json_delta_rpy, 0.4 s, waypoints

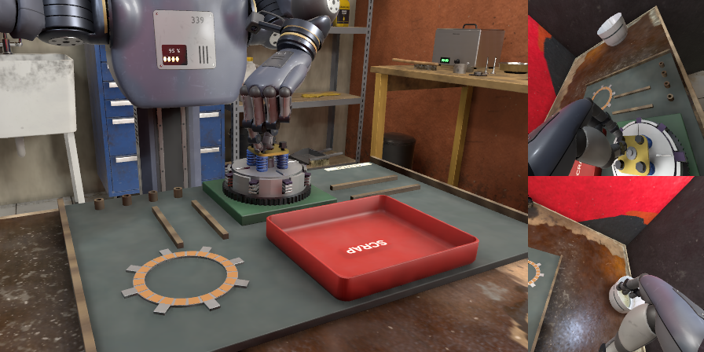R 461 -345 297, 0 0 -100, 92 -39 0, 96, tips 15 -12 123, 21 106 124, 4 106 125, -13 107 122, -28 104 102. L 467 25 109, 0 0 -100, -50 87 0, 0, tips 16 -36 124, 17 -56 125, 6 -45 63, -10 -43 56, -22 -42 51. Camera 1060 -233 268, -87 38 -31, 40 92 2

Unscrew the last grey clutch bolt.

{"right": {"position": {"x": -0.2, "y": -0.6, "z": -0.2}}, "left": {"position": {"x": -0.7, "y": 0.3, "z": -0.6}, "rotation": {"roll": 0.4, "pitch": 0.2, "yaw": 10.9}, "thumb": {"thumb_x": 1.9, "thumb_y": -13.2, "thumb_z": -4.4}, "index": {"index_x": 1.7, "index_y": 13.8, "index_z": -5.4}, "middle": {"middle_x": 0.0, "middle_y": 0.5, "middle_z": 0.2}, "ring": {"ring_x": -0.3, "ring_y": 0.6, "ring_z": 0.1}, "little": {"little_x": 0.6, "little_y": 0.9, "little_z": 0.6}}}
